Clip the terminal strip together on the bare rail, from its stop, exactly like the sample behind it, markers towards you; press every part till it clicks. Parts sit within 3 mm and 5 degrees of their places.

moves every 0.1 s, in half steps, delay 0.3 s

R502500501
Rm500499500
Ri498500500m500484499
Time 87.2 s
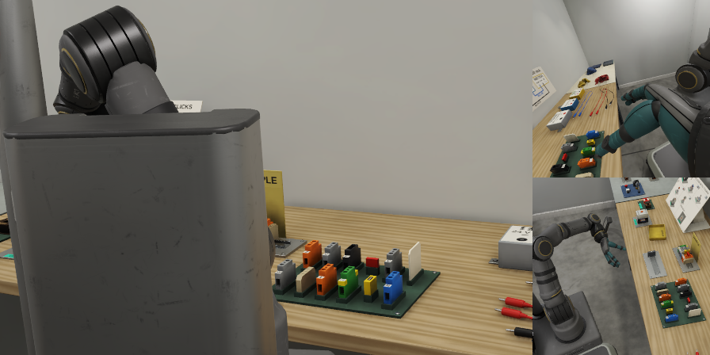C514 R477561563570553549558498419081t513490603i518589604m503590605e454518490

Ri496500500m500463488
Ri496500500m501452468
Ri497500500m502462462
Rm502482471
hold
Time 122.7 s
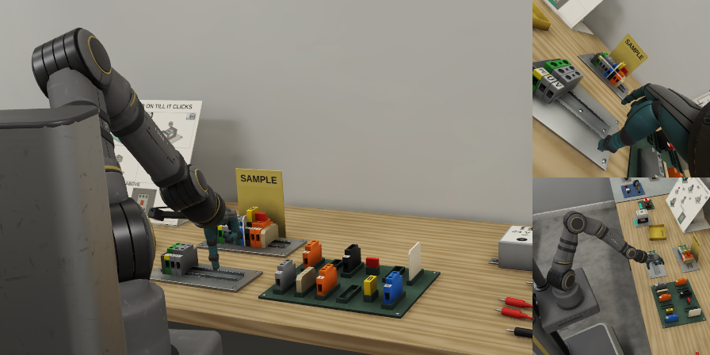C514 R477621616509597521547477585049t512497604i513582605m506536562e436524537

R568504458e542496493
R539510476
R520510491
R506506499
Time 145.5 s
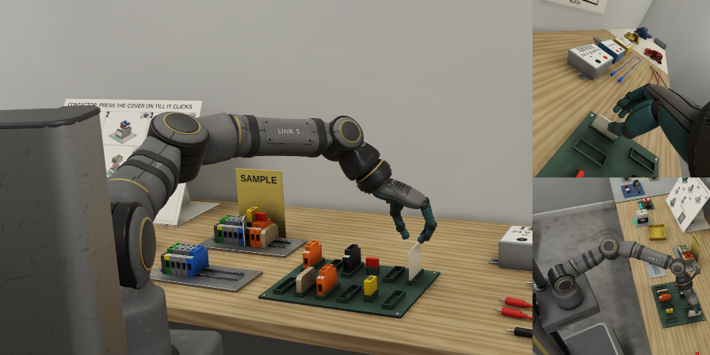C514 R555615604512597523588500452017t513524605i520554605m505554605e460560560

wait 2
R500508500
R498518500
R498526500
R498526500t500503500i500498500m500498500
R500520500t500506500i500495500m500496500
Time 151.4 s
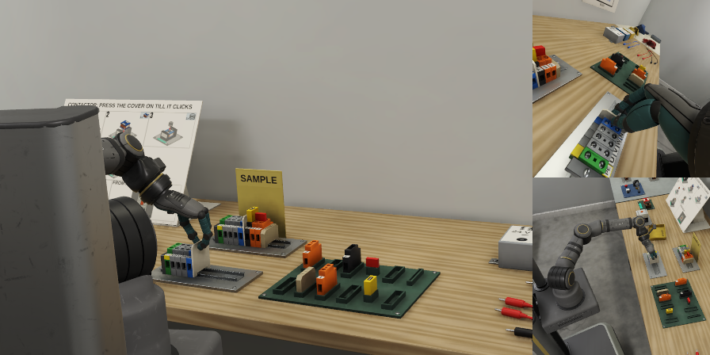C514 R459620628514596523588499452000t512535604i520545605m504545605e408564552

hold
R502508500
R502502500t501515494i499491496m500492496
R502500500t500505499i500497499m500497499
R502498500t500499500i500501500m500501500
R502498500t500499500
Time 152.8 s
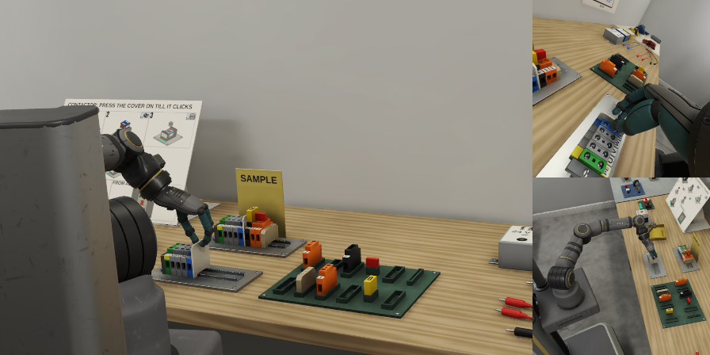C514 R459617628514596523588499453009t512529604i519551605m504551605e408564552

hold
hold
Rt500499500i501502500
Rt500492502i500511502m499494495
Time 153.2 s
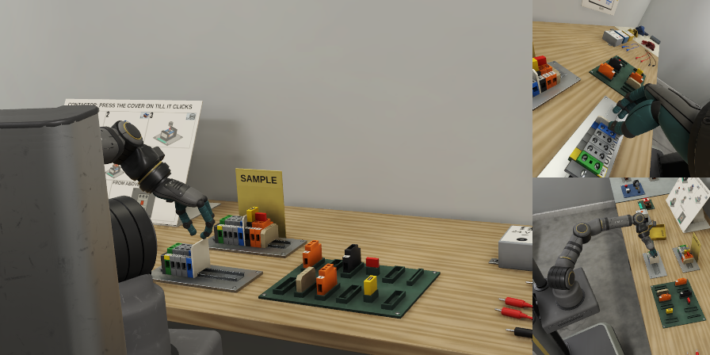C514 R459614628514596523588499453014t513526604i520553606m505553605e408563552

Rt500479502i498524502m499485480
Rt500469500i496530499m500484466
Rt500471497i494526496m501492467
Ri495515496m501498476
Ri496507498
Rt500496499
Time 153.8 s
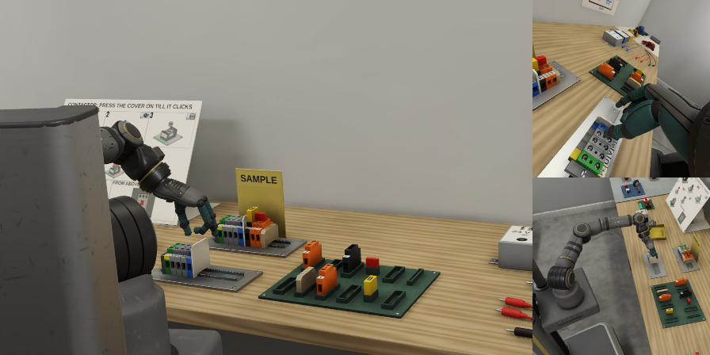C514 R459614628514596523588499453041t513504606i518578607m504536580e408563552

Rm500500498
hold
R514500497t500507501i500495501
R533498494t500505501
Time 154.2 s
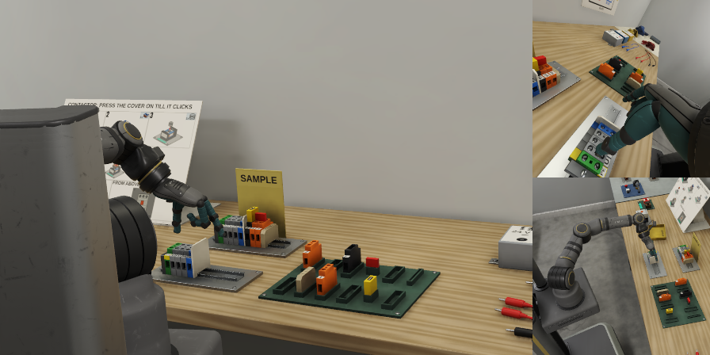C514 R459614628514596523588499453061t513490603i513589604m505537563e408563552

R556498492500492498500t500505501i500496501
R570496490497478495500t500504501i500496501
R576498489496464491500t500509502i500490502m500500498
R573498487493454489500t500503501i500496501m500499500
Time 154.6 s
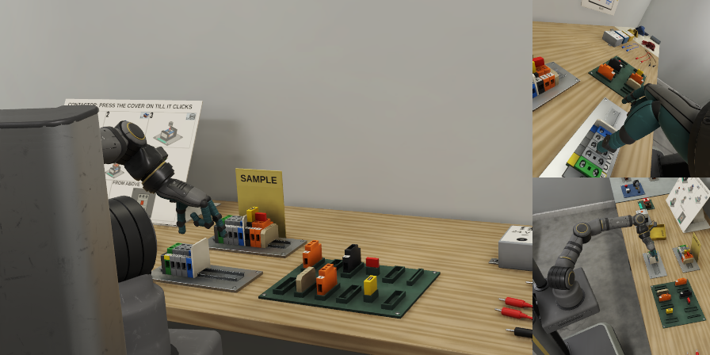C514 R463614627514596523588499453053t513495604i513584605m505537562e409562552

R569498488493452489500t500508501i500492501m500500499
R567498489493452487500t500513501i500487501m500500497
R567496489495452487500t501517500i501483500m500500497
R565498489495452487500i501488500m500500497
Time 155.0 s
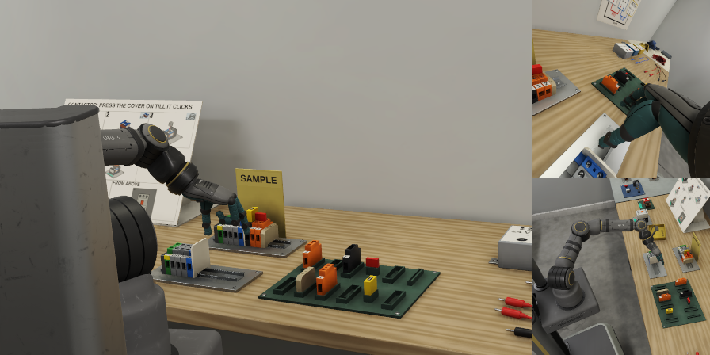C514 R474614626513596523596494471044t513500606i513578606m505536562e408559551

R563498490495452489500t500487498i500514498m500500503
R562498490495452489500
R562498490495452487500
R562498490495452487500
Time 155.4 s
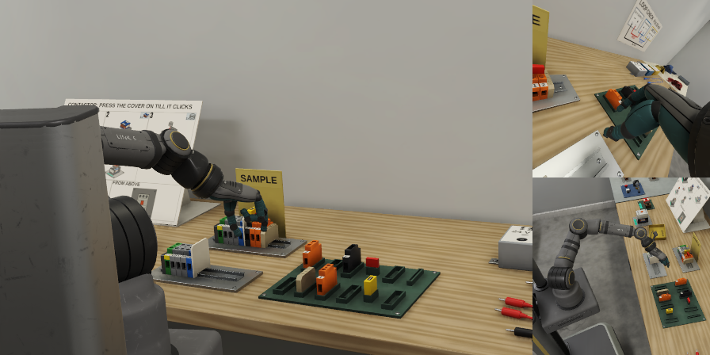C514 R486614624513596523599486503024t514514606i514565607m505537559e409552549

R562498490493454487500
R562498490493454489500
R562498490493452489500
R563498490495452489500
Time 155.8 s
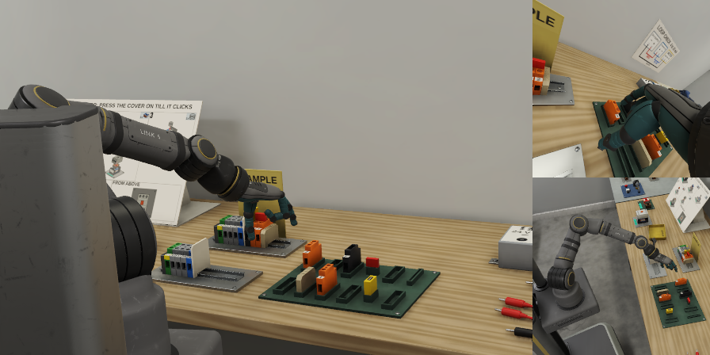C514 R495614623514596524594480527048t513498605i513581605m505537562e414545548

R563498490495452489500
R563498490495452489500
R564498492495452489500
R568498491495452489500
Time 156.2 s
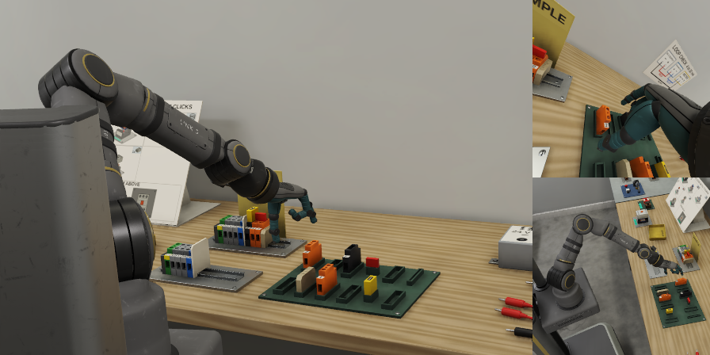C514 R506614621513596523580476555049t513497604i513581605m505537562e436532546

R572502490495454489500
R578510488493456489500
R574518489496464493500
R563528490
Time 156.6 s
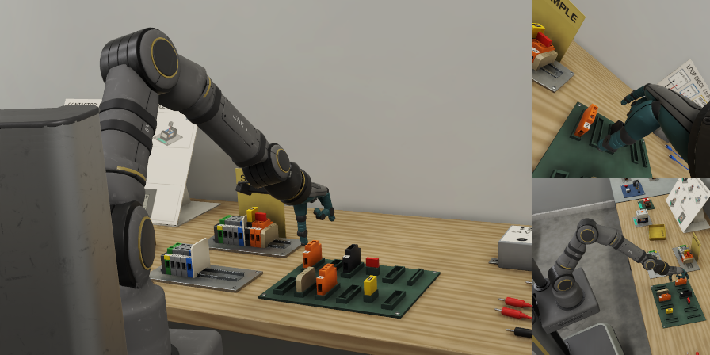C514 R517614620514596524559473576049t513497604i513581605m505537562e460527539

R544532493
R524526496
R510516498
hold
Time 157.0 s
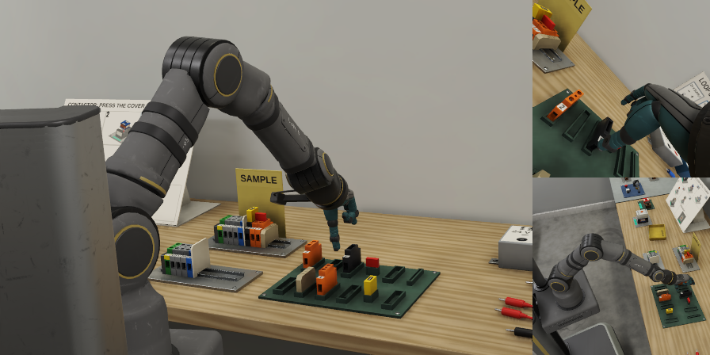C514 R528618618513596524546473585049t513497604i513581605m505537562e478531533

hold
hold
hold
hold
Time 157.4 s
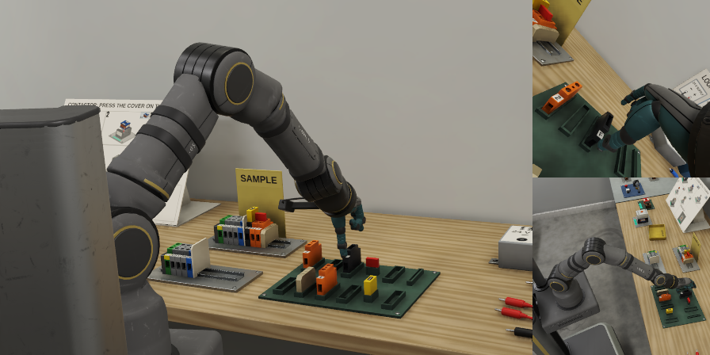C514 R529620618513596524546473585049t513497604i513581605m505537562e479532533

R498500500
hold
R498500500
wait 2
R500514500
R500530500
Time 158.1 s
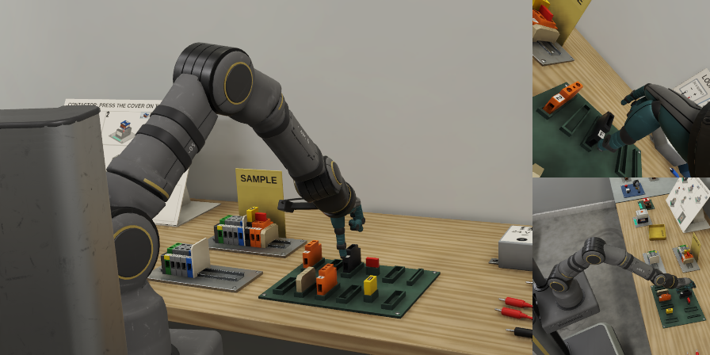C514 R529620618513596524546473585049t513497604i513581605m505537562e479532533

R500542502
R500540502t500503500i500497500
R500532500t500505500i500495500
R500520500i500495500
R500512500t500505500i500495500
